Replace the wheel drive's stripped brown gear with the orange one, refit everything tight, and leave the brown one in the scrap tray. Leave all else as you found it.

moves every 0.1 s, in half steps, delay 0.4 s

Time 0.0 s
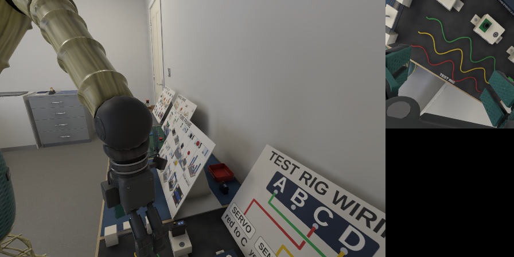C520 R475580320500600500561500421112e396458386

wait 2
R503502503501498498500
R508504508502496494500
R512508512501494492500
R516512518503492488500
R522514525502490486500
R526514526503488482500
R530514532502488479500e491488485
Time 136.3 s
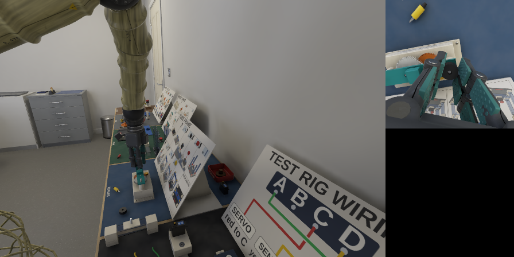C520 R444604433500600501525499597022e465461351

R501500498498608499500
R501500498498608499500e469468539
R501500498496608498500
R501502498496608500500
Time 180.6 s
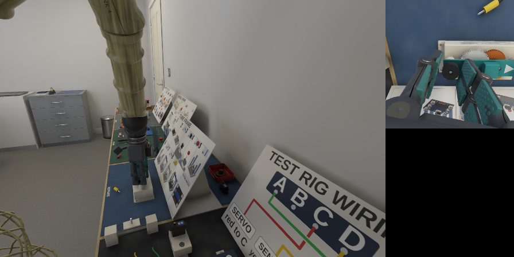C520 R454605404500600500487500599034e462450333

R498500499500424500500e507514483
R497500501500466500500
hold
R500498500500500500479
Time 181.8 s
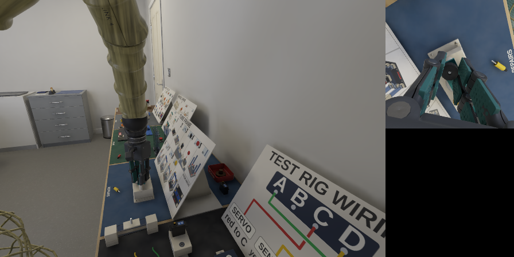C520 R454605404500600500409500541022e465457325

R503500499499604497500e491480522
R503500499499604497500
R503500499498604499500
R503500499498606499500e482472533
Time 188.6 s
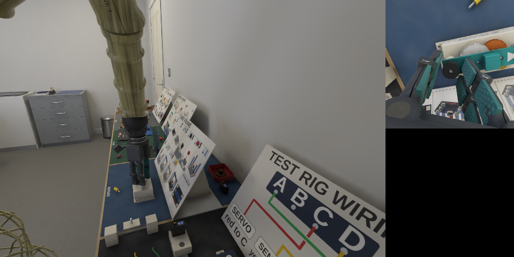C520 R454605404500600500508500600034e462450333

R499500502500398500500
R499500502502420501500
R500498500500460500500
hold
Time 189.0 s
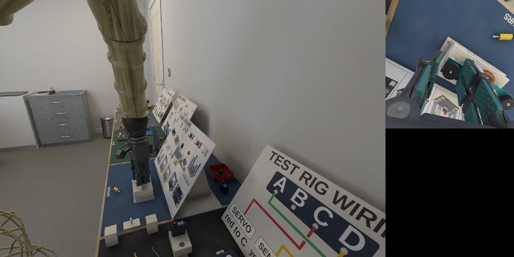C520 R454605404500600500436500577034e464454328

hold
R499500502500502500479
hold
hold
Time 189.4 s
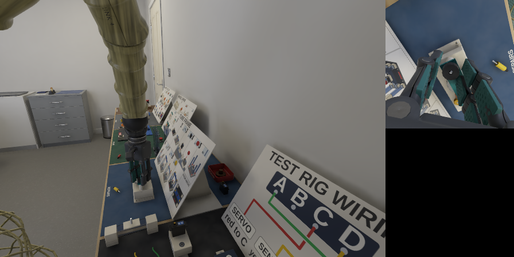C520 R454605404500600500409500541034e465457325

R503500499500500500500
hold
hold
R501500498500524500500e500500500
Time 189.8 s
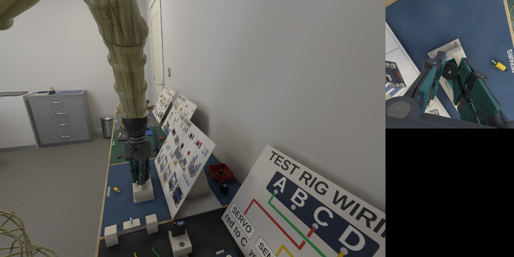C520 R454605404500600500409500541022e465456326

R501500498500566500500
R501500498498596499500e494488515
R501500498498606499500
R501500498498608499500e489482521
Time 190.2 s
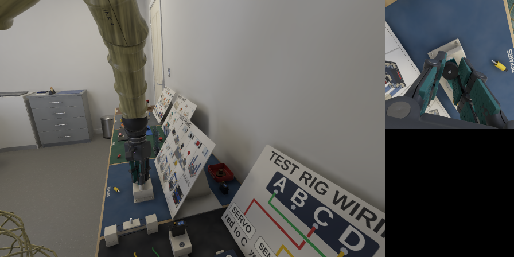C520 R454605404500600500410500543022e465457325

R501500498498606499500
R501500498498606499500e487478527
R501500498498606499500e486474529
R501500498496608498500e485476535
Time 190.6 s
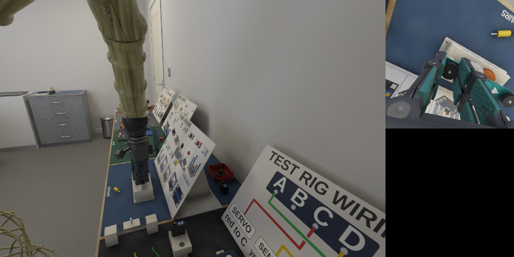C520 R454605404499600500457499590022e464454328

R501500498496608498500
R501500498496606498500e478472543
R502500496496606498500
R502500496496606498500e472468551
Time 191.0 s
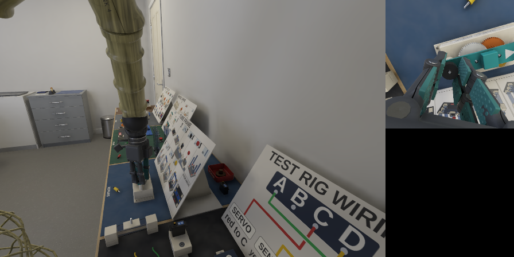C520 R454605404499600501534499594022e462450333

R502500496496606498500
R502500496496606498500
R502500496496606500500e464470565
R502500496496608500500
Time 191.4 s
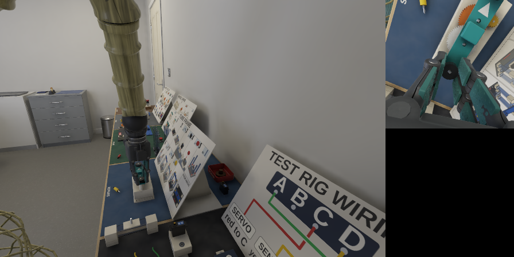C520 R454605404500600501591500542022e457444341

R502500496496606498500e459474567
R502500496496606498500
R502500496496606498500
R502500494496608498500
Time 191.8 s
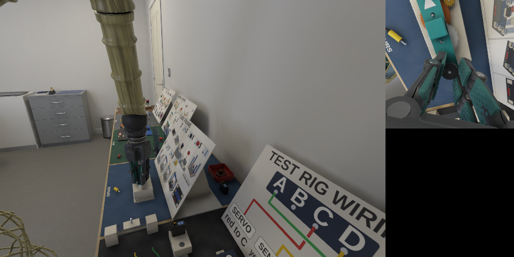C520 R454605404500600501594501465022e450437354

R502500494496608498500
R502500494496606498500
R502500494496606498500
R502500494496606498500
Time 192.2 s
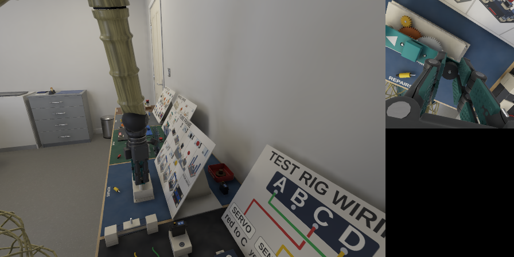C520 R454605405500600501541501409022e442433367

R502500494496606498500e474496537
R502500494496606500500
R502500494496606500500
R502500494496608500500
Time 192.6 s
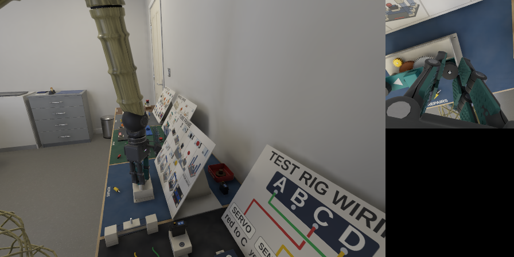C520 R454605405500600502464501407022e435431377

R502500496496606498500
R502500494496598498500
R502500494496584500500
R502500494496574500500
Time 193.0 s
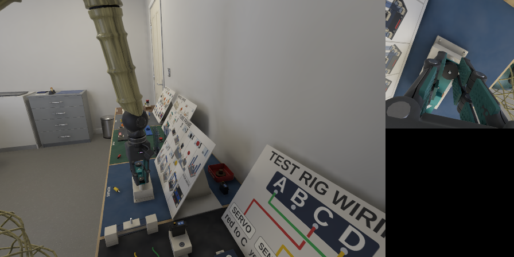C520 R454605405500600502409500459022e431430383

R502500494496572498500e480502526
R502500494498556499500
R502500494498530499500
hold
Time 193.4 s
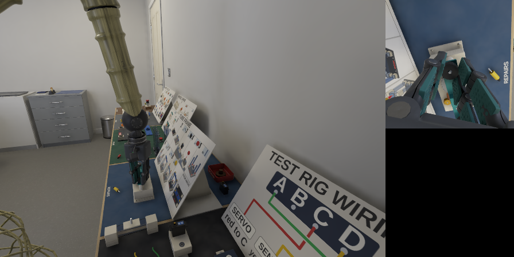C520 R454605405500600501403500526022e426430389

hold
R502500494498526499500
R502500494498544499500
R502498496498536499500
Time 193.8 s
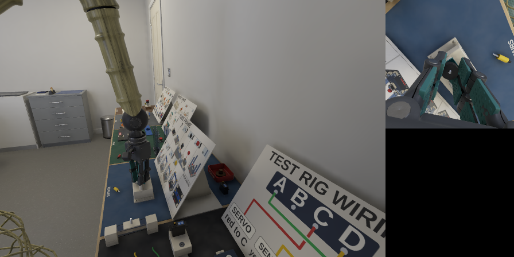C520 R454605405500600501416499554022e424430392

hold
hold
R502500494498504499518
hold
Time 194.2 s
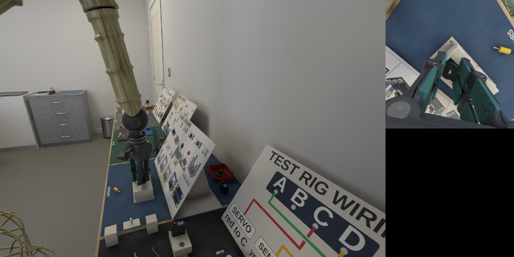C520 R454605405500600501427499568022e423430393

hold
hold
R499496502
R499482502
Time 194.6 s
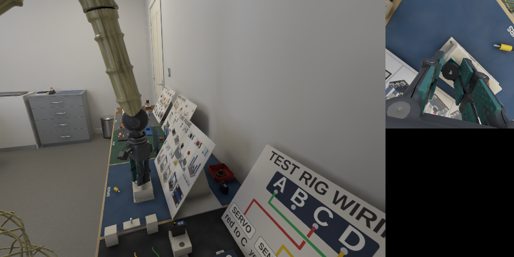C520 R454605404500600500429500571036e423431394

R499462502500496500500
R494434508500480500500
R487416521500460500540
R480422537500432500500
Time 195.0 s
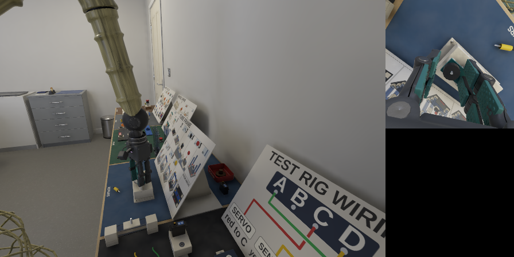C520 R454604404500600500430500571040e422431394

R475438550499410502500
R476458553499406502500
R480472543499418502500
R487486525500452500500e505490483
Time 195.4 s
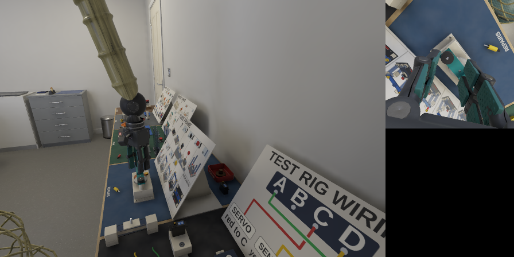C520 R452589407500600500416500555046e412421392

R494496508502484501500e510496487
Re507500494
hold
hold
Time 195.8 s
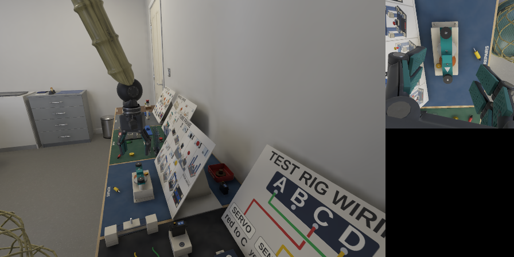C520 R447581417500600499400500495080e404414389

hold
hold
hold
hold
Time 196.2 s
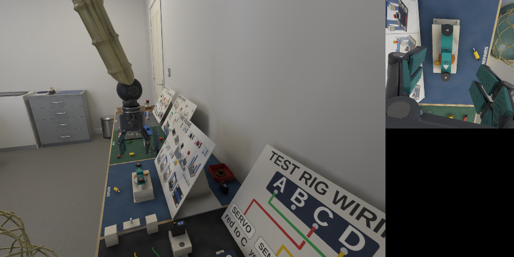C520 R447581418500600500400500492080e406414387

hold
hold
hold
hold
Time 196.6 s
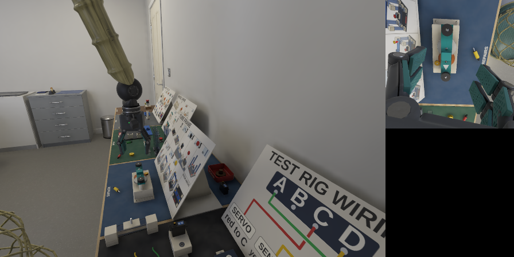C520 R447581417500600500400500492080e406414387

hold
hold
hold
hold
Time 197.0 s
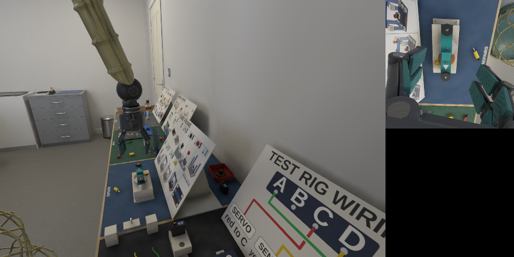C520 R447581418500600500400500492080e406414387

done
